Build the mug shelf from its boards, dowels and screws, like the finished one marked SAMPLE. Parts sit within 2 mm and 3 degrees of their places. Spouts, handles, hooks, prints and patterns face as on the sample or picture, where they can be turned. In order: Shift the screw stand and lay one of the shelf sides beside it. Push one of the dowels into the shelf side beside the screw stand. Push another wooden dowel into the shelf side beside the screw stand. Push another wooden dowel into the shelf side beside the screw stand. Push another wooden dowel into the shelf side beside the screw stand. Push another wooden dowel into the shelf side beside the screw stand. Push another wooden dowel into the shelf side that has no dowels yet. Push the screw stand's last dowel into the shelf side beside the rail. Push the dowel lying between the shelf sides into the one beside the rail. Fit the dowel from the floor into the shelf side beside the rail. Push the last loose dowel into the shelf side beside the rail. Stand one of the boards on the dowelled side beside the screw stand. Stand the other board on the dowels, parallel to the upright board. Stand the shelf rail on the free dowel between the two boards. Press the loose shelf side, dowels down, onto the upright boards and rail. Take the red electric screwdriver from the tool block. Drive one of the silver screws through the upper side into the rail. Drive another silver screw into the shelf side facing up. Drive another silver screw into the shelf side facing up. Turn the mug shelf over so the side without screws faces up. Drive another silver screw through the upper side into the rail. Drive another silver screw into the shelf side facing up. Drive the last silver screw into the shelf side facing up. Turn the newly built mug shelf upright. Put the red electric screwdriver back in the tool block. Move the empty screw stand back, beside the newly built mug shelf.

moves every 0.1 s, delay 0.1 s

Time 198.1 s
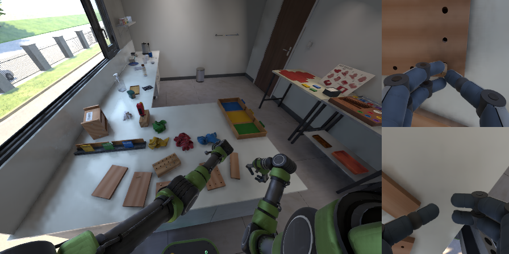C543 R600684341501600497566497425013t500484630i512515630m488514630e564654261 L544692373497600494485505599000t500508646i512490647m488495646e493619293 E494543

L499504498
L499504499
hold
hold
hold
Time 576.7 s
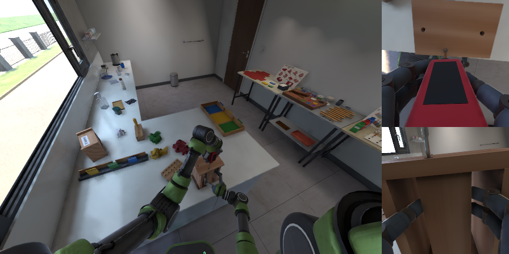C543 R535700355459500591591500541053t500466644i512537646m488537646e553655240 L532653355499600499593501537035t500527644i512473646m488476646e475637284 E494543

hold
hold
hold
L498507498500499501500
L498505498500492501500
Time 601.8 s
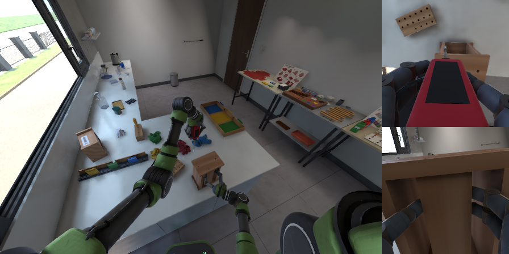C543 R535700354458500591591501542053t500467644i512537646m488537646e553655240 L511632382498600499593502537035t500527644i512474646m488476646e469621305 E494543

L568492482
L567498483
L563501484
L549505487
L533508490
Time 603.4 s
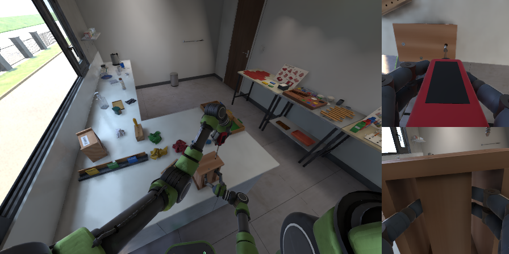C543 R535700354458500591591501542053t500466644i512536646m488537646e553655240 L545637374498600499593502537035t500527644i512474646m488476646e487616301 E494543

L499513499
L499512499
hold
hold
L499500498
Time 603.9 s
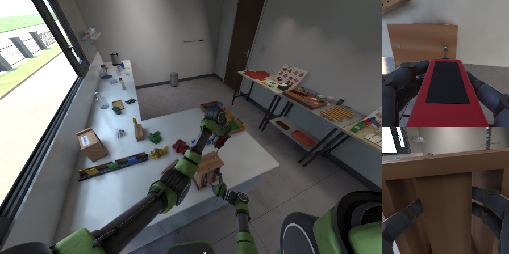C543 R535700354458500591591501542053t500466644i512536646m488537646e553655240 L546644374498600499593502537035t500527644i512474646m488476646e486618300 E494543

hold
hold
hold
L498501499
L498504499
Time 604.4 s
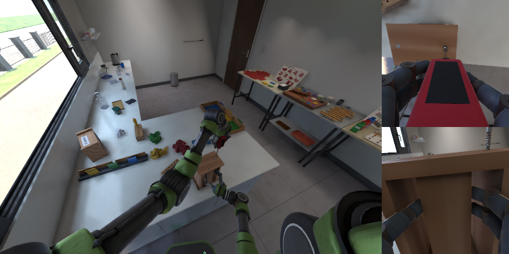C543 R535700354458500591591501542053t500466644i512536646m488537646e553655240 L546644374498600499593502537035t500527644i512474646m488476646e486618299 E494543

L498506498
L499506498
L499504498
hold
hold
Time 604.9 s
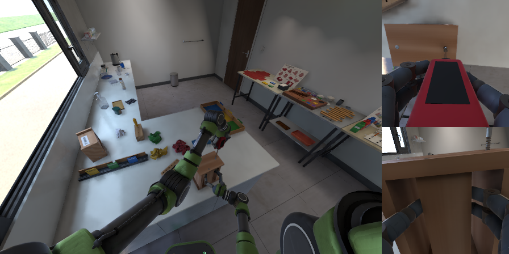C543 R535700354458500591591500542053t500466644i512536646m488537646e553655240 L546646374499600499593502537035t500527644i512474646m488476646e486619299 E494543

hold
hold
hold
hold
L499504499
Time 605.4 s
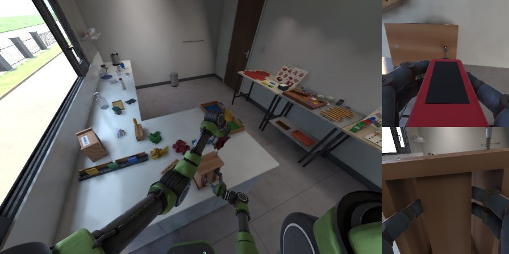C543 R535700354458500591591501542053t500466644i512536646m488537646e553655240 L546646374498600499593502537035t500527644i512474646m488476646e486618300 E494543

L499506499
L499508499
L498509499
L498510499
L498511499
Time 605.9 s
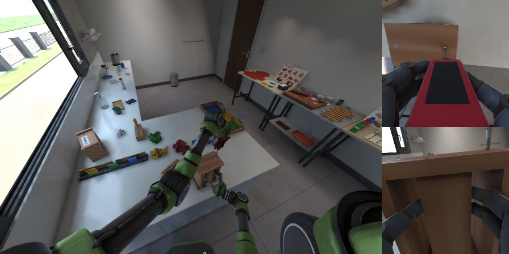C543 R535700355458500591591500542053t500466644i512536646m488537646e553655241 L546646374498600499593502537035t500527644i512474646m488476646e486618300 E494543

hold
hold
L498511498
hold
L498511498
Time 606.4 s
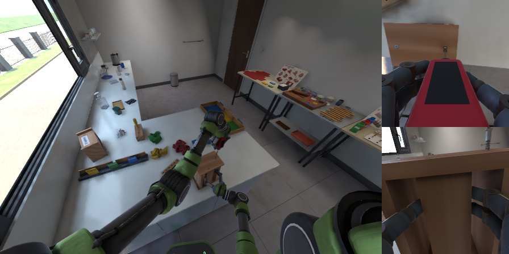C543 R535700355458500591591501542053t500466644i512536646m488537646e553655241 L546647375498600499593502538035t500527644i512474646m488476646e486618300 E494543

hold
L499511499
hold
L499511499
hold
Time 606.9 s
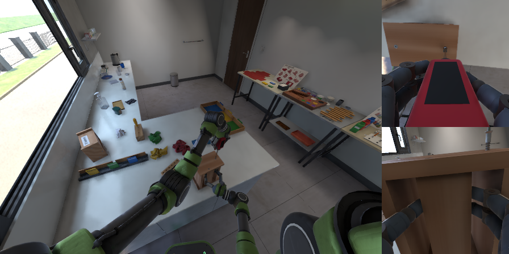C543 R535700355458500591591501542053t500466644i512536646m488537646e553655241 L546648375498600498593502538035t500527644i512473646m488476646e486619300 E494543

L498510498
L498510498
L498511498
hold
L498511499
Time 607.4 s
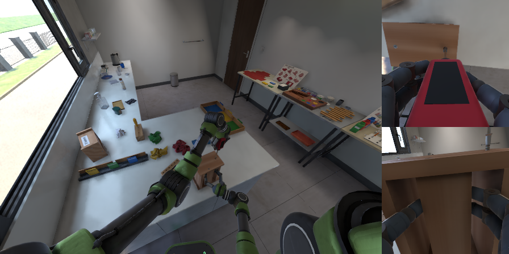C543 R535700355458500591591501542053t500466644i512536646m488537646e553655241 L546648375498600499592502538035t500527644i512473646m488476646e486619300 E494543

hold
hold
L498511498
hold
L498511498
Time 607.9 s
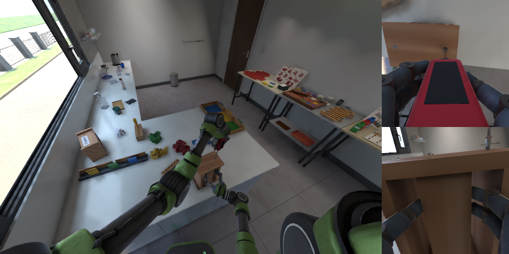C543 R535700355458500591591501542053t500466644i512536646m488537646e553655241 L546649375498600498592502538035t500527644i512473646m488476646e486619300 E494543

hold
hold
L499511499
hold
L498511499
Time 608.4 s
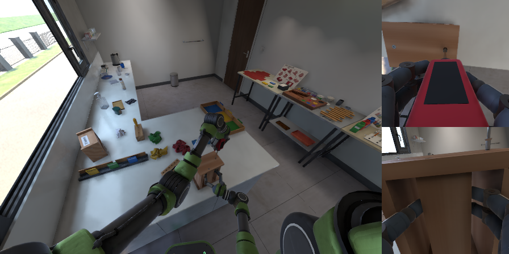C543 R535700355458500591591501542053t500466644i512536646m488537646e553655241 L546650375499600498592502539035t500527644i512473646m488476646e486619299 E494543

hold
L498511498
hold
hold
L498511498
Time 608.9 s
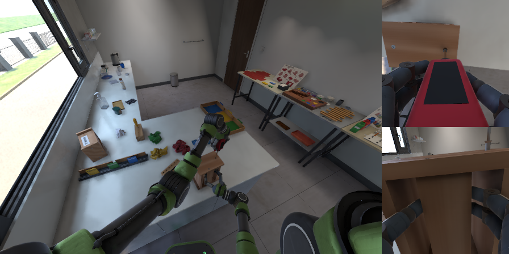C543 R535700355458500591591501542053t500466644i512536646m488537646e553655241 L546651375499600498592502539035t500527644i512473646m488476646e485620299 E494543

hold
L498511498
hold
L498511498
hold
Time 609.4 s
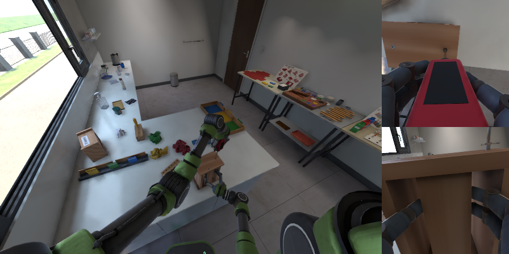C543 R535700355458500591591501542053t500466644i512536646m488537646e553655241 L546651375499600499592502539035t500527644i512473646m488476646e485620299 E494543

L498511498
L498511498
L498511498
L498511498
L498511498501504500500
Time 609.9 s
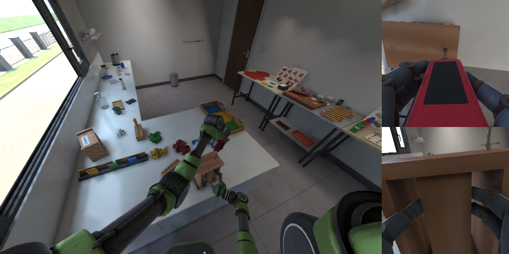C543 R535700355458500591591501542053t500466644i512536646m488537646e553655241 L546652375499600499592502540035t500527644i512473646m488476646e485620299 E494543

L498511498
L498511498
L498512499
hold
hold
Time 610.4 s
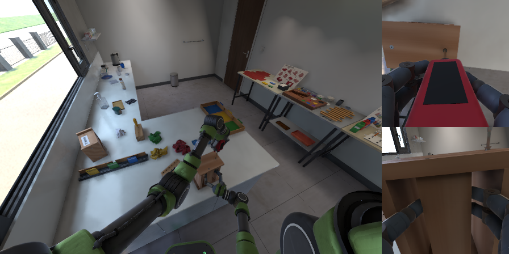C543 R535700355459500591591501541053t500466644i512536646m488537646e553655241 L546652375499600499592502540035t500527644i512473646m488476646e485620299 E494543

L498511498
L498511498
L498511498
L499511498
L499511498
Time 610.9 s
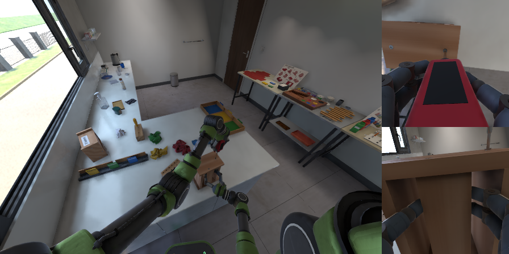C543 R535700355459500591591501541053t500466644i512536646m488537646e553655241 L546653375499600499592502540035t500527644i512473646m488476646e485621299 E494543

L498511498
L498511498
L498511499
L498511499
hold
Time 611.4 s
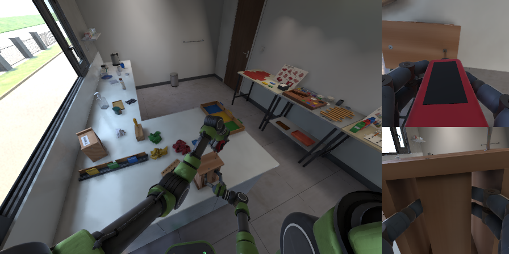C543 R535700355459500591591501541053t500466644i512536646m488537646e553655241 L546654375499600499592502540035t500527644i512473646m488476646e485621298 E494543

L498511498
Rt500538486i500468491
hold
hold
L498508498501499500500
L498505498501494500500
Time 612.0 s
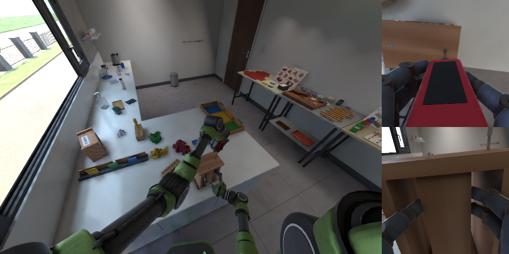C543 R535700355459500591591501541053t500466644i512536646m488536646e553655241 L546654375499600499592501540035t500527644i512473646m488476646e485621298 E494543

L499503498501491500500
L499501498501491501500
L499498499501494500500
L499496499
L499492499
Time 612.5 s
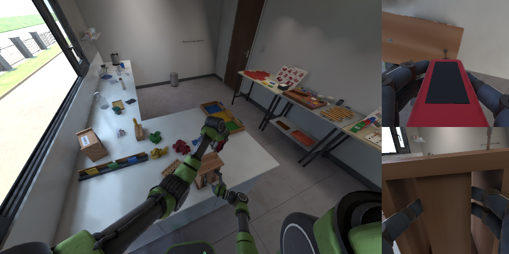C543 R535700354459500591591501541053t500466644i512536646m488536646e553655240 L546653374499600499586502551035t500527644i512474646m488476646e485622296 E494543

L499488498501500500500
hold
L499493498
hold
hold
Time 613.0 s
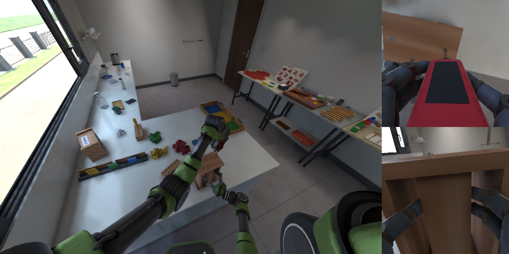C543 R535700354458500591591501542053t500466644i512536646m488536646e553655239 L545651374499600499586501552035t500527644i512474646m488476646e485622296 E494543

R507499502 L499489499
R516499507500501500500 L497479498
R530499514500502500500 L488465497500499500500
R541499520500503500500 L475460496500498500500
R549499523 L458466495500497500500
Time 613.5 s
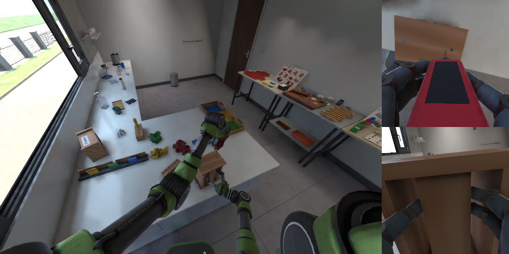C543 R541700357458500591591501542053t500466644i512536646m488536646e554655243 L544644374499600500585501552035t500527644i512474646m488476646e486621298 E494543

R552499524500504500500 L443479493499496500500
R553499524 L432491491499495500500
R553499523500504500500 L428498490499495500500
R553499523500504500500 L427502490500495501500
R554499522500504500500 L427503490500495501500
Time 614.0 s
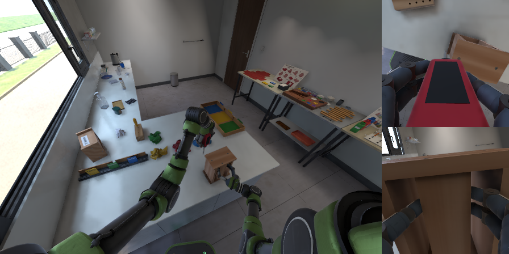C543 R561700366461500592592501539053t500466644i512536646m488536646e561655256 L520637371500600499582501557035t500527644i512474646m488476646e476627296 E494543

R554499522500504500500 L428504491499494501500
R553499521500504499500 L428504491499494501500
R542496516502504496500 L428504491499494500500
R526493510504504491500 L428503490500495500500
R499489499507503483500 L427503490500495500500
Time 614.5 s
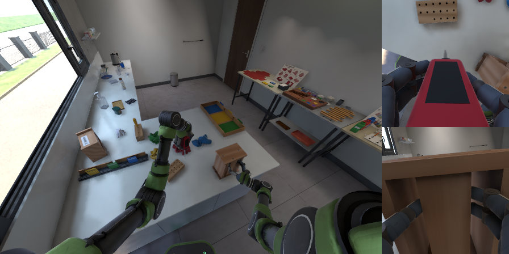C543 R580700373464499593593499536053t500466644i512536646m488536646e573650270 L490639368499600499577501564035t500527644i512474646m488476646e461636292 E494543

R474484490509502476500 L427502489500495501500
R455483482511502470500 L426502488500494501500
R448486479513502468500 L426502488500494500500
R447493479513501468500 L427503490500495500500
R448499481513501468500 L428503492499495500500
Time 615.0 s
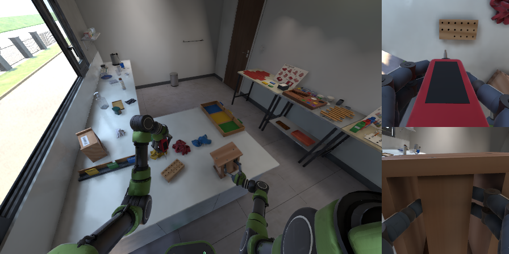C543 R568695369466500594588464532053t500466644i512537646m488536646e562654257 L460640364499600500572501570035t500527644i512474646m488476646e448640287 E494543

R450506482512500469500 L429504493499495501500
R450511482512500469500 L429503493500494501500
R451518483512500469500 L429504492500494500500
R452523483512501469500 L430504492500495500500
R455529485511501469500 L433507492500495500500
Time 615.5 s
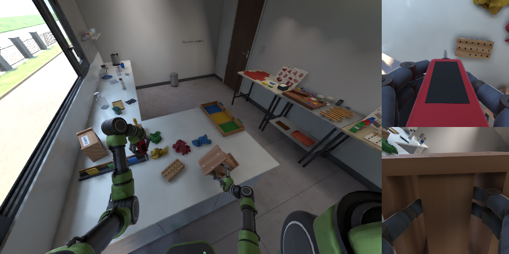C543 R548697362466498594564427522053t500467644i512537646m488536646e552655239 L430642362500600499566501575035t500527644i512474646m488476646e436641286 E494543

R458534486510501469500 L440510494500496501500
R462538489510500469500 L459516496500497501500
R467540490510500471500 L479519499
R474536492509500475500 L495515500
R481531493507501480500
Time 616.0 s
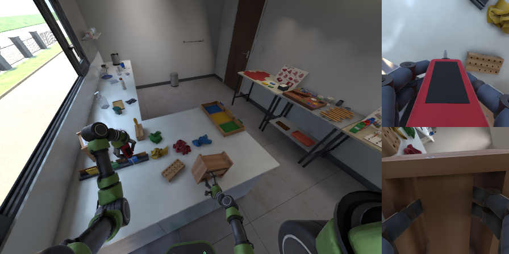C543 R531711356465498594526404508053t500467644i512537646m488536646e556653229 L411648360500600499563501578035t500527644i512474646m488476646e428642282 E494543

R486526494505501485500
R489523496504501488500
R491521497503501490500
R493518498502501492500
R496512499501500495500
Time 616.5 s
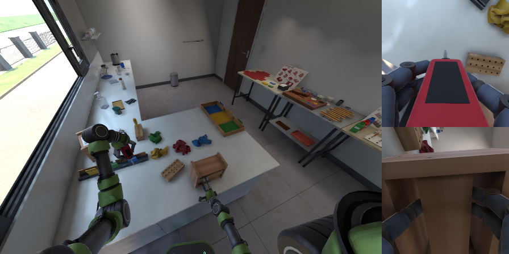C543 R524721353465498594504400499053t500466644i512537646m488536646e560654232 L411650360499600499563501578035t500527644i512474646m488476646e428642281 E494543

hold
hold
hold
hold
hold
R501500501
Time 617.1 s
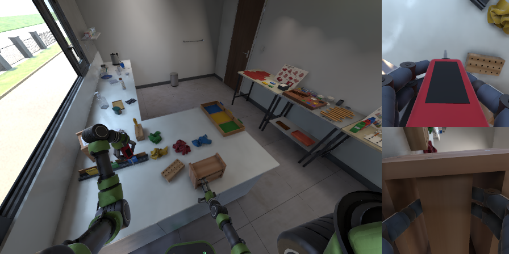C543 R523723352464498593499400497053t500466644i512536646m488536646e560654233 L411649359499600499563501578035t500527644i512474646m488476646e428642280 E494543

hold
L502498499
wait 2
R500500500499500501500t500520495i500483497m500483497 L502499499
R499500499500500500500t500499500i500499500m500499500
Rt500498500i500501500m500501500
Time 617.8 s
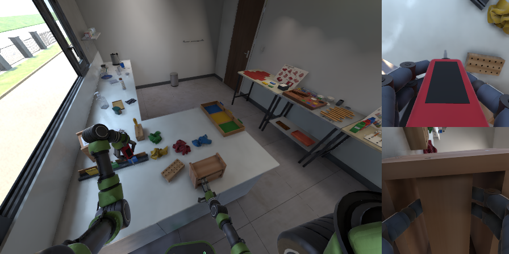C543 R523723353465498593499400497053t500466644i512537646m488536646e560654233 L411649360499600499563501578035t500527644i512474646m488476646e428642281 E494543

Rt500498500i500503500m500503500 L501498499
R500500499t500497500i500503500m500503500
Rt500495500i500504500m500504500
Rt500495500
Rt500496500i500501500m500502500
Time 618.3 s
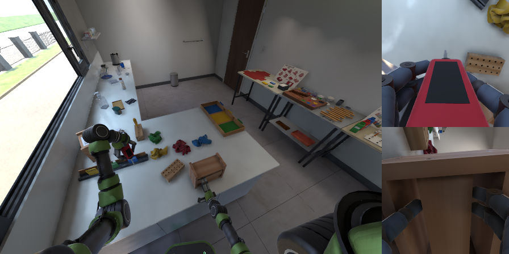C543 R523723353465498593499400497062t500461645i512541646m488540646e559654233 L411650359499600499563501578035t500527644i512474646m488476646e428642280 E494543

Rt500498501
hold
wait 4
R504499493
R506497486
R510492477
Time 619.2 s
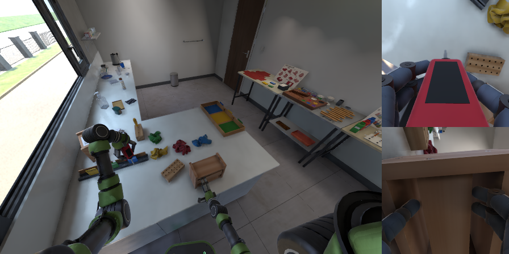C543 R523723352465498593499400498067t500458645i512542646m488542646e560654233 L411650359499600499563501578035t500527644i512474646m488476646e428642280 E494543

R513486474500501501500
R524486481497505504500
R536489493493511508500
R549495507488518512500
R558501516485523514500
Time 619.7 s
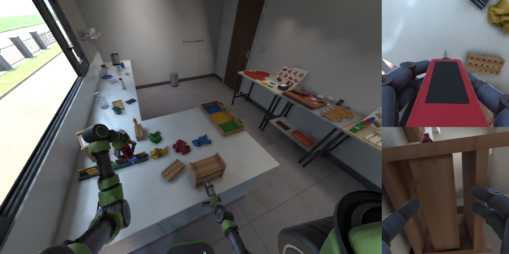C543 R532719345471501596504400502067t500458645i512542646m488542646e560652223 L411649360499600499563501578035t500527644i512474646m488476646e428642281 E494543

R563504519484526515500
R566505519484527516500
R567505516484528516500
R568504515484529516500
R568503514484529516500
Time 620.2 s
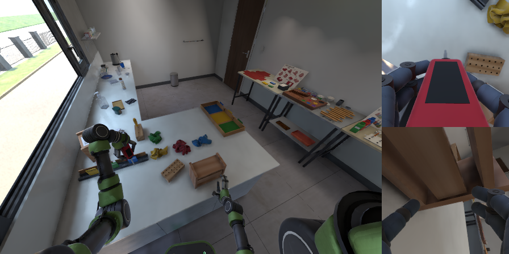C543 R559721353505521598530407518067t500458645i512542646m488542646e554652224 L411650359499600499563501578035t500527644i512474646m488476646e428642280 E494543

R568501514485530516500
R567498516485531516500
R566495519486532515500
R562490525486533515500
R556485532488533514500
